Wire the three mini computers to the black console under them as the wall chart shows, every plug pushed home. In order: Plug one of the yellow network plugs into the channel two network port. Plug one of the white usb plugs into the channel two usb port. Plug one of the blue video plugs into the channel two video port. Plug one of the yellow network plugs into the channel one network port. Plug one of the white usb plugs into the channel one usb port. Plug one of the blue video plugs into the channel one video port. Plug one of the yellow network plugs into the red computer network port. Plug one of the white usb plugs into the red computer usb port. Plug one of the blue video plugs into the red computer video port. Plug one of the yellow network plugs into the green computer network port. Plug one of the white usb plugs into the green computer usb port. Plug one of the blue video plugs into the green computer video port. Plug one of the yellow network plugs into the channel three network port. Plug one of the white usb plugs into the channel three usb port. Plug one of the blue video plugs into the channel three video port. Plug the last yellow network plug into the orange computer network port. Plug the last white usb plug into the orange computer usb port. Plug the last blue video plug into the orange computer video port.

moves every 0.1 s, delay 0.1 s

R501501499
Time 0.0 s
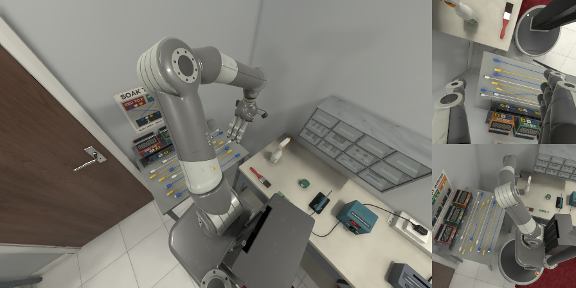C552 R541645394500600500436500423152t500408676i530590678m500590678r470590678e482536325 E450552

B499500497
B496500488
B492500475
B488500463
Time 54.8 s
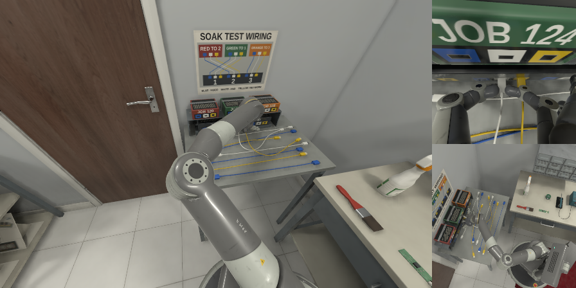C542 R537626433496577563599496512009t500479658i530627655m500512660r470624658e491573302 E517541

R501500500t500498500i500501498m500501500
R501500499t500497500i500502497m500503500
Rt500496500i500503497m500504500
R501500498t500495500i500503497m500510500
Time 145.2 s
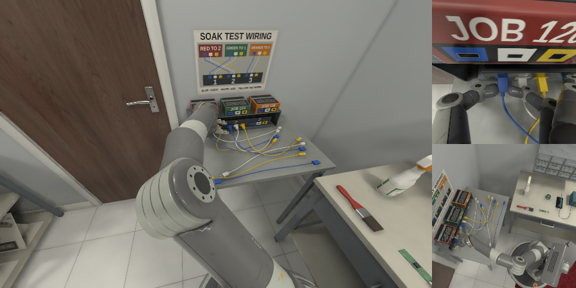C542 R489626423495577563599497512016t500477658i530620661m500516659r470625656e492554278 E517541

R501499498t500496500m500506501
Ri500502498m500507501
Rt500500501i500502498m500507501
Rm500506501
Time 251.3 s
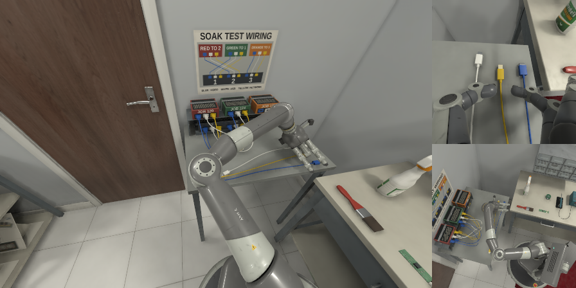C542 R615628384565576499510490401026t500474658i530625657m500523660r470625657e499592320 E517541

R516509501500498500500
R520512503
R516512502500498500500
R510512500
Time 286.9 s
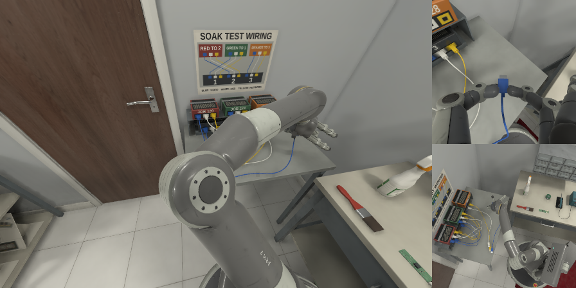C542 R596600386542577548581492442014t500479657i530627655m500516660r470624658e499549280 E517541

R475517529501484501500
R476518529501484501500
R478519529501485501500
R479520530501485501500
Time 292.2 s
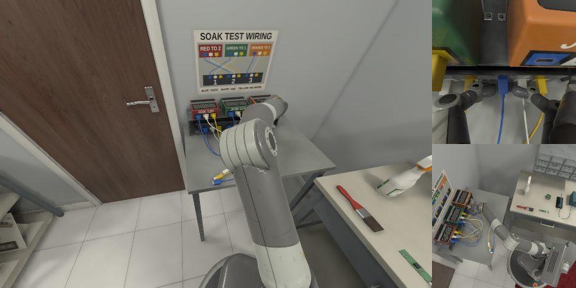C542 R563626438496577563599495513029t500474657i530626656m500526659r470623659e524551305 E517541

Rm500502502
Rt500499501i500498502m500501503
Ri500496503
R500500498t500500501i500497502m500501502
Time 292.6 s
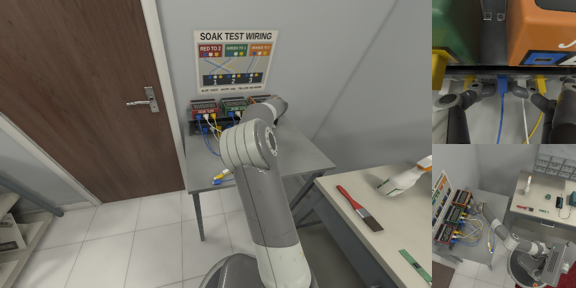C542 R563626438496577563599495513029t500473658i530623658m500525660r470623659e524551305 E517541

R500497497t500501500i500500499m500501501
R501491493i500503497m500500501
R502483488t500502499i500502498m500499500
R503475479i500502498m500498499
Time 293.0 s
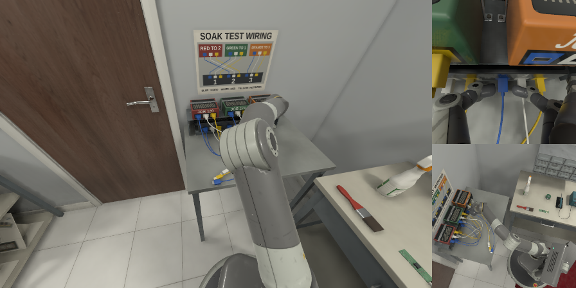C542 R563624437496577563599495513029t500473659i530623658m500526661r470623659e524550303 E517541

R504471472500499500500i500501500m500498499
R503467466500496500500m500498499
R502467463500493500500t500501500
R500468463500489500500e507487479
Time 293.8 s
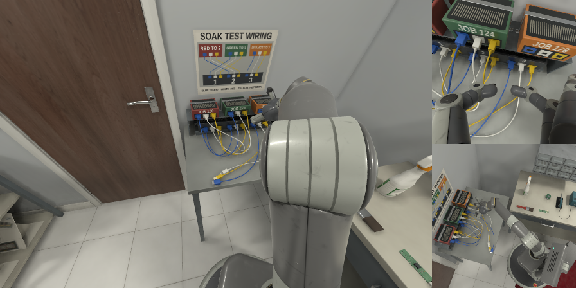C542 R562599411482577561593494536025t500475658i530624657m500523660r470623659e536531276 E517541

R493476471500482500500
R491476471500482500500
R491477471499482500500
R488478471499482500500
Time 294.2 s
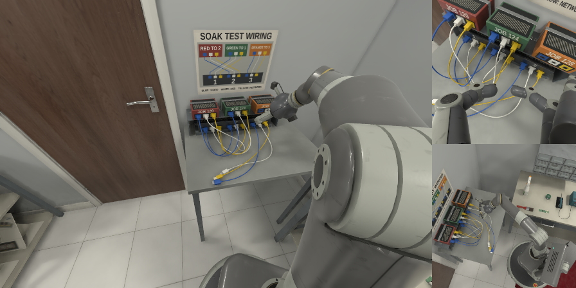C542 R559589399466576555580493559025t500475658i530624657m500523660r470623659e546527265 E517541

R487479472500482500500
R486480471500481500500
R484481471499481500500
R482483471499482500500
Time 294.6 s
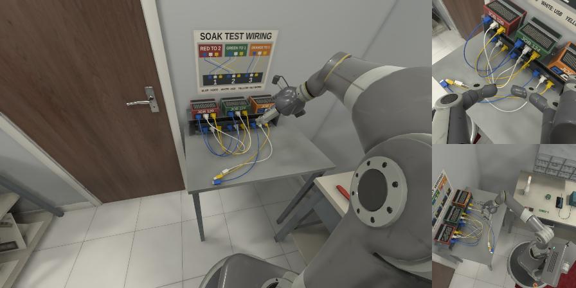C542 R552579386453577544561492579025t500475658i530624657m500523660r470623659e552526259 E517541

R480485471500482500500
R478488471500482501500
R476492473500481501500
R474496474499481500500
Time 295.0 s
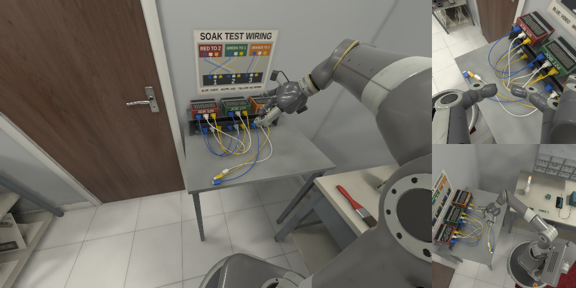C542 R543573374443577530538491592025t500475658i530624657m500523660r470623659e555525254 E517541

R473499475499482500500
R473504476500482501500
R472510479500482501500
R473516482500482500500
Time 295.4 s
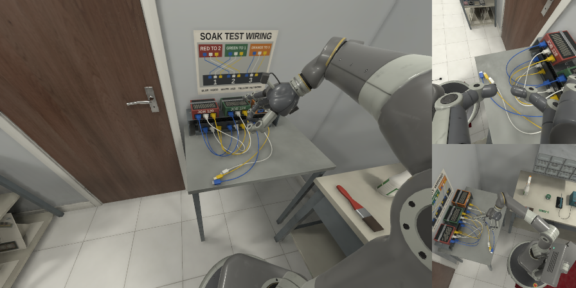C542 R531573363437576514511491599025t500475658i530624657m500523660r470623659e556525252 E517541

R474521485500482500500
R477525488500482500500
R481528491500482500500e466507539
R484531493500482500500
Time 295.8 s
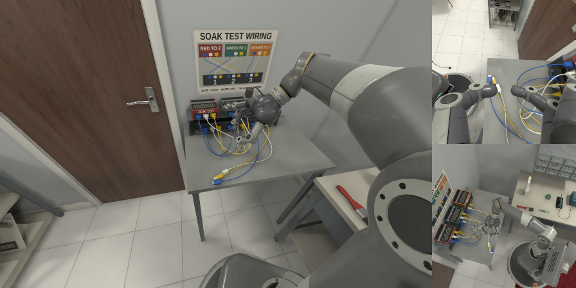C542 R519582357436577497483490598025t500475658i530624657m500523660r470623659e552525256 E517541

R486533494500482500500
R491534495500483501500
R493535497500484501500
R495537498500484500500
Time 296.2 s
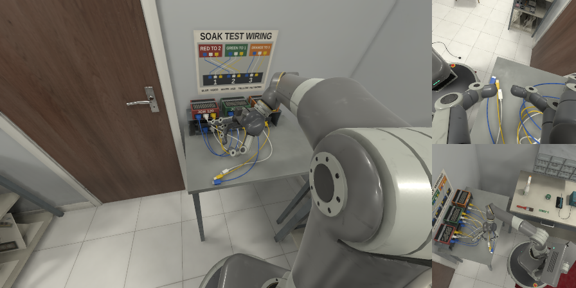C542 R513596354439576479457490590025t500475658i530624657m500523660r470623659e544528267 E517541

R497538498500485500500
R499537498500489500500
R500535498500493500500e477517533
R500531499e479516528
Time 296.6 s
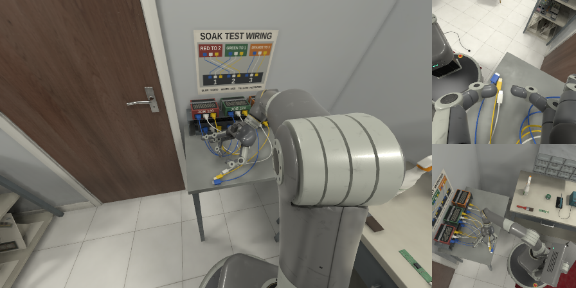C542 R511613353444576466438490578025t500475658i530624657m500523660r470623659e538532279 E517541

R500527499501499499500e483515523
R501521498e485513520
R501515499
R501510499
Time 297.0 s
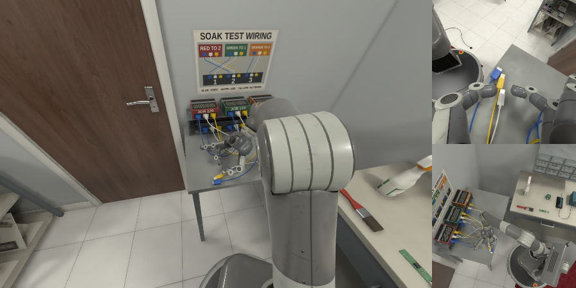C542 R511625354446576464435490576025t500475658i530624657m500523660r470623659e534535284 E517541

R501506498
hold
R501500499
hold
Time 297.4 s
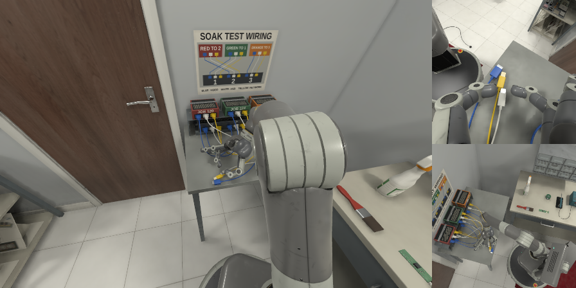C542 R511628354446576464436490576025t500475658i530624657m500523660r470623659e534535285 E517541

hold
R499504496500501500500t500497500m500502500
R497509493500503500500
R497513492500503500500m500502500
R498515492500503500500
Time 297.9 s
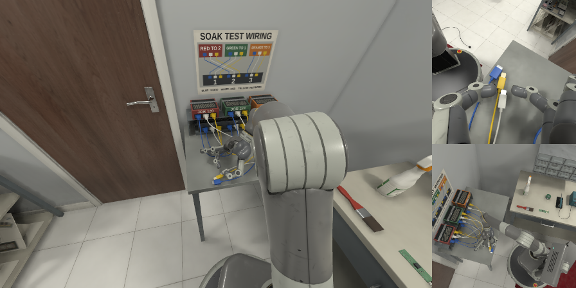C542 R510630352445576465437490577028t500474658i530624657m500524660r470623659e533535284 E517541

R499515495r500503497
R500512497
R501508498r500503496
R501506499r500503497
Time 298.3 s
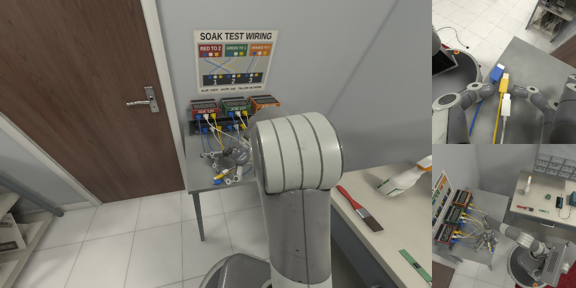C542 R509636351444576467439490579029t500473658i530624657m500525660r470624657e533536284 E517541

Rr500503496
R501506499
Rr500503496
Rt500499502r500503496
Rt500503502m500495500r500500499
Rt500504501r500499500
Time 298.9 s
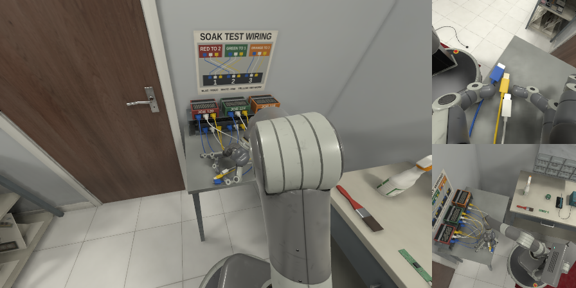C542 R509636351444576467439489579029t500473657i530624657m500525660r470625656e532536285 E517541

Rt500499501m500495500
Rm500495500
Rm500495500
Rm500495500
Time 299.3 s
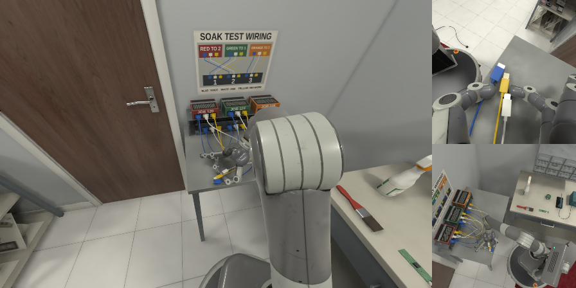C542 R509636351444576467439489579023t500473657i530624657m500519660r470624657e532535285 E517541

Rm500494499
Rm500494499
Rm500495500
Rm500495500
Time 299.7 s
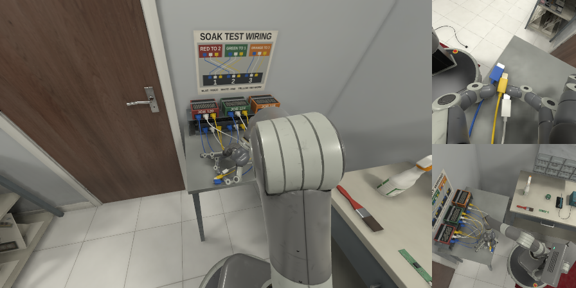C542 R509636351444576468440489579017t500473657i530624657m500513660r470624657e532535284 E517541

Rt500505500i500499500m500495497r500500501
Rt500513496i500497503m500484489r500497503
Rt500520492i500494505m500474481r500493506
Rt500520491i500492506m500473480
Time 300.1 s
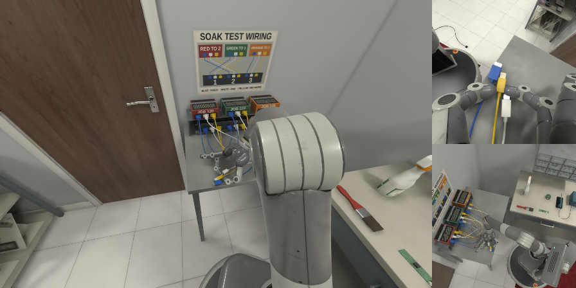C542 R509636351444576468440489579012t500475656i530621660m500510659r470625656e532535284 E517541

Rt500520491i500492506m500472480r500491508
R501505499499500500500i500492506
Rt500520490i500492505r500491508
Rt500520490i500492505m500471479r500490508
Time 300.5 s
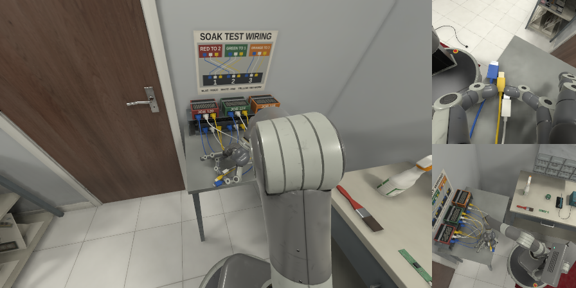C542 R509636351444576468439489579010t500477657i530612667m500510660r470624658e533535284 E517541

hold
Rt500521490i500493504
Ri500510493r500504497
Ri500517488
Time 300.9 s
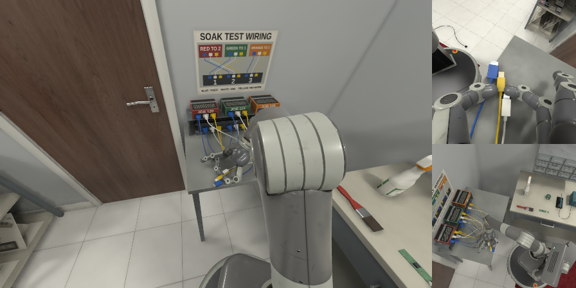C542 R509636351443576468440488579010t500477657i530604672m500510660r470623659e533535284 E517541

R500506499m500470478
Ri500514489
hold
hold
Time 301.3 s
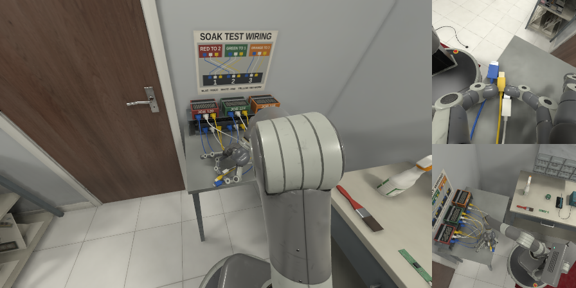C542 R509636351444576468440489579010t500477657i530621660m500510661r470626656e532536285 E517541

hold
hold
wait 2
R500504499
R500500499
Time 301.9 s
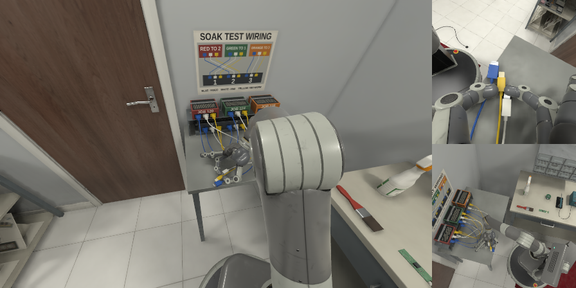C542 R509636351444576467440489579010t500477657i530626656m500510661r470626656e532535285 E517541

R500490499
R500478499e492504505
R501465498500501500500
R501457499500502500500
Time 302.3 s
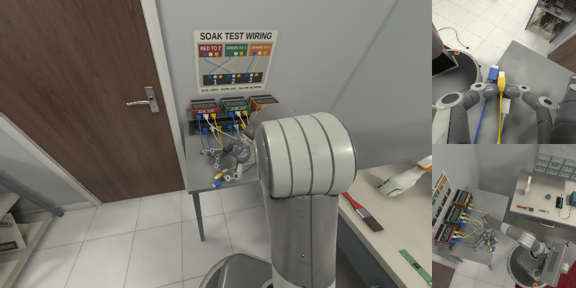C542 R509629351444576467440490579009t500478658i530626656m500510661r470626656e534534282 E517541

R503454499500505500500
R504455500499509500500
R506458500499512500500
R508462501499515500500
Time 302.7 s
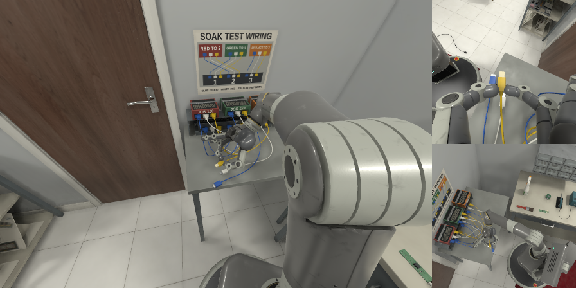C542 R510609351441576473449490585009t500478658i530626656m500510661r470625656e540530272 E517541

R511466503500516500500
R515470505500516501500
R520476507500516501500
R525482509499517500500
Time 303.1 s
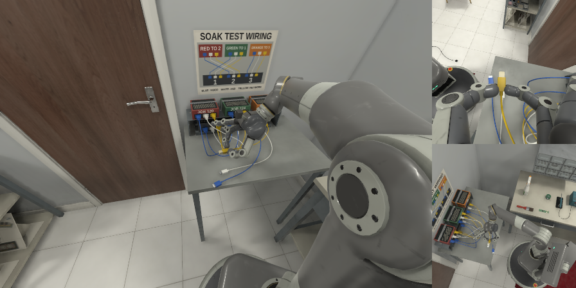C542 R515595354436576488471491595009t500478658i530626656m500510661r470625656e548526262 E517541

R528488511499517500500
R530493513500516500500
R532498514500516500500
R532501514500517500500e488503515
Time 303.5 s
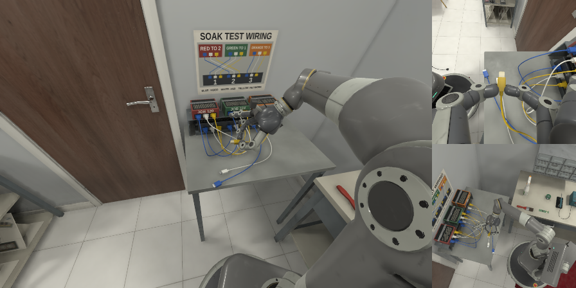C542 R528590360435576504496492600009t500478658i530626656m500510661r470625656e552526258 E517541

R531504515500517499500e487503516
R530505515500517499500e486503518
R531506516500517500500e486504520
R530506517500517500500e485504521
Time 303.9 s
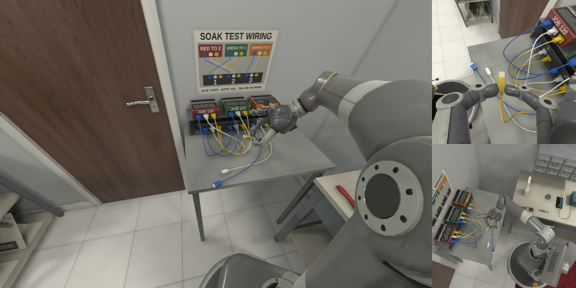C542 R543592369439576521526493596009t500478658i530626656m500510661r470625656e552526259 E517541

R530507518500517500500
R529507519500517500500
R529507520500517499500
R528506520500517499500
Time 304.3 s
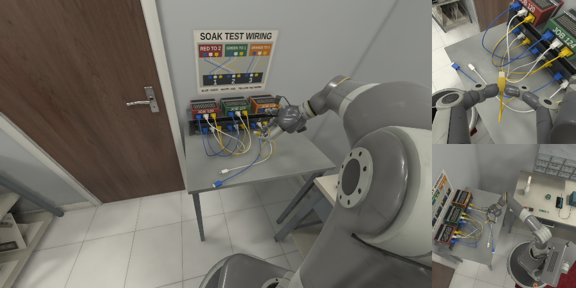C542 R555594378445577534547495588009t500478658i530626656m500510661r470625656e550526263 E517541

R527505521501517500500
R527505522501517500500
R526505523500517500500e478511531
R525505524500517500500e477513533
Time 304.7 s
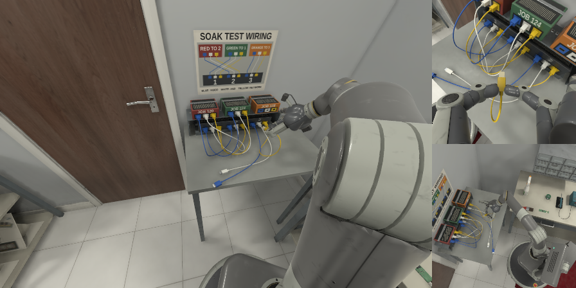C542 R568596389457577547570496571009t500478658i530626656m500510661r470625656e546529272 E517541

R523505525500517500500e478514532
R523504525501517500500e479515532
R523504526501517500500
R522504527500517500500
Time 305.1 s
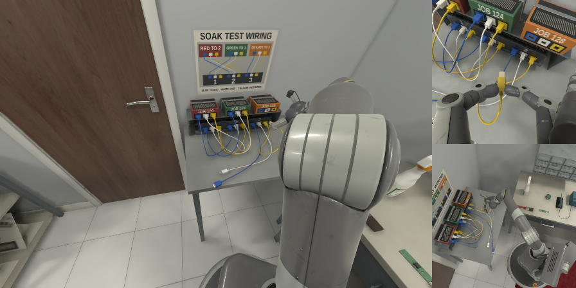C542 R578598400469577556585496553009t500478658i530626656m500510661r470625656e542532279 E517541

R520504527500517500500
R519504528501517499500
R518504529501516499500
R517505530501514500500e482529540
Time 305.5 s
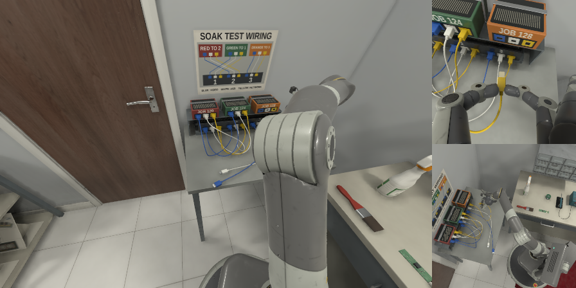C542 R587599413484578561595497530009t500478658i530626656m500510661r470625656e537538291 E517541

R515506531501511500500
R512507531501508500500
R510507529
R507506525
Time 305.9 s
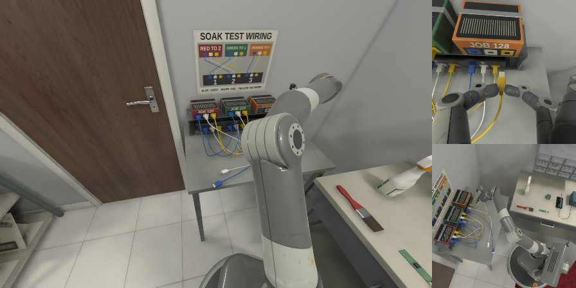C542 R594601427493578563599497515009t500478658i530626656m500510661r470625656e536547304 E517541

R503506519
R501505513
R500503508
R501502503
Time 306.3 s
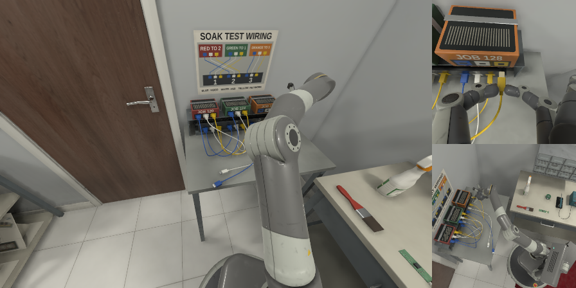C542 R595604435493577563599497515009t500478658i530626656m500510661r470625656e539553312 E517541

R501501500
R501500499
hold
hold
R500500500500501500500
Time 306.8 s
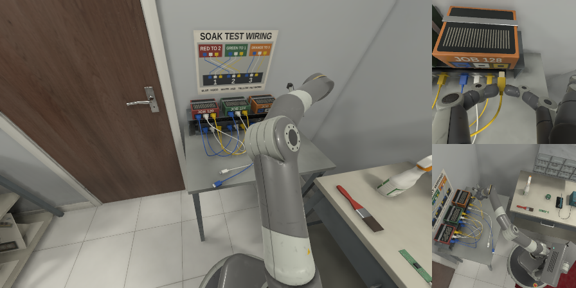C542 R595604436493577563599497515009t500478658i530626656m500510661r470625656e540554313 E517541

R499500503
R498500505
R498500506
R499500506
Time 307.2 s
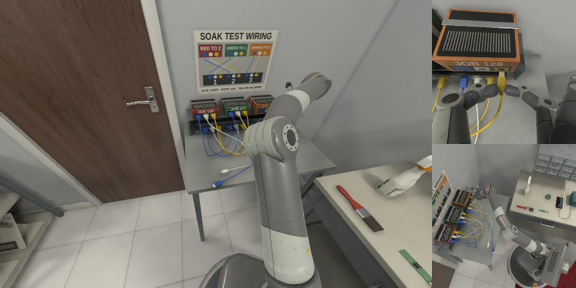C542 R594604438493577563599497514009t500478658i530626656m500510661r470625656e539555314 E517541

R500500505
R500500502
R500500501
hold
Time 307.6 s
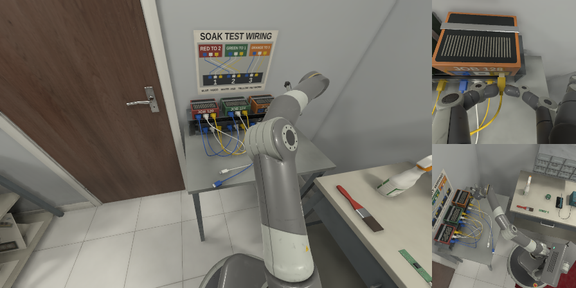C542 R594604441494577563599497514009t500478658i530626656m500510661r470625656e540557315 E517541

hold
hold
R500501501
R500501503
R500501505
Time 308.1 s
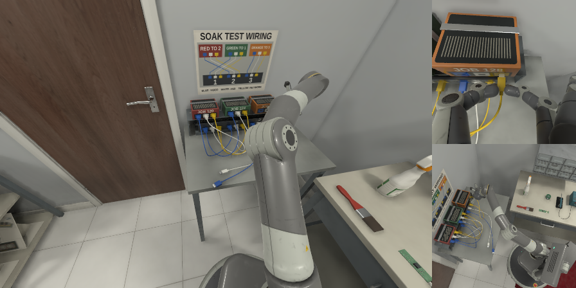C542 R593604441494577563599497514009t500478658i530626656m500510661r470625656e540557316 E517541

R499502506
R499502506
R500502506
hold
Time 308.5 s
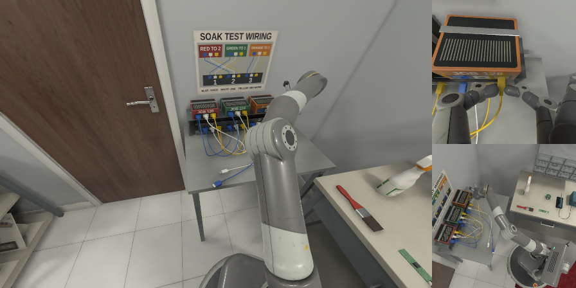C542 R593604443493577563599497514009t500478658i530626656m500510661r470625656e541558317 E517541

hold
Rt500515492m500476484
R500502502t500505498m500491496
R500501501t500499500m500501500r500501500
R501501499t500498500m500502500r500501500
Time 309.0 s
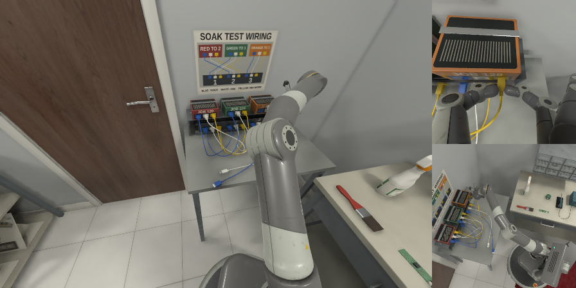C542 R593604443493577563599497514009t500478658i530626656m500511661r470625656e541558317 E517541

R501501498t500496500m500503500r500501500
Rt500495500m500504500
Rt500494500i500499501m500511499
Rt500498500r500499500
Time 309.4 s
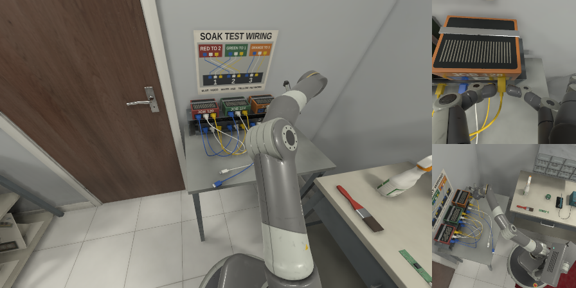C542 R593604443493577563599497514018t500474658i530626656m500515661r470625656e541558317 E517541

Rt500503500m500505499
hold
Rt500504500m500499500r500501500
hold
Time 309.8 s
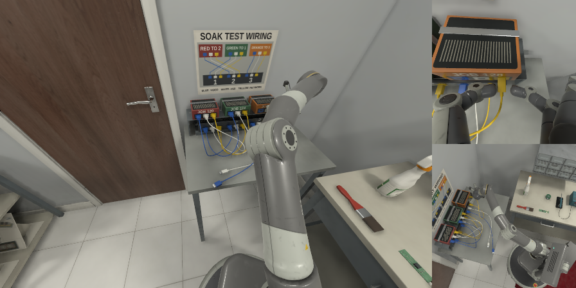C542 R593604443493577563599497514024t500475658i530625656m500522660r470624657e541558317 E517541

R501498497
R502496497
R502493494500499500500e496511508
R501488490500498500500
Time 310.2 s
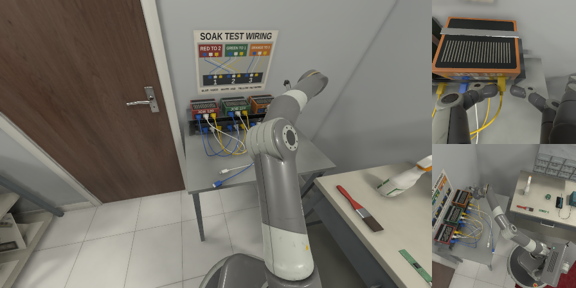C542 R593602442493577563599497515022t500477658i530625656m500521660r470625657e541558316 E517541

R499484484500496500500
R498482475500492500500
R494483467500488500500
R488485462500485500500
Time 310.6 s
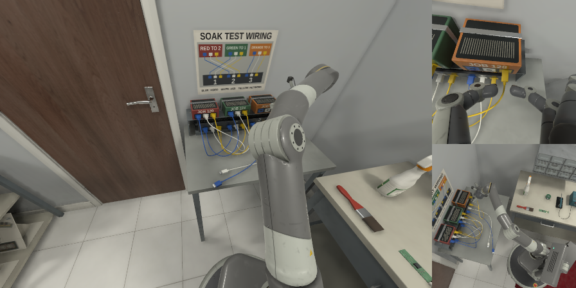C542 R592595434488577563597496523022t500477658i530625656m500521660r470625657e541553312 E517541

R483488460500484499500
R481490460500484499500e494486480
R478492460499483500500e494488482
R476494461499483500500e496489481
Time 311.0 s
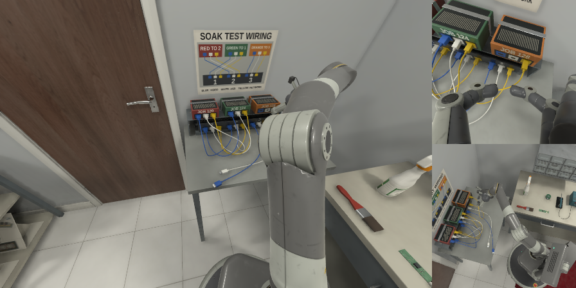C542 R584590417474576559589494546022t500477658i530625656m500521660r470625657e542541298 E517541

R474496462499484500500e497490480
R472496463499483500500e498491481
R471496464499483500500e498492483
R470497465500483500500e498493484
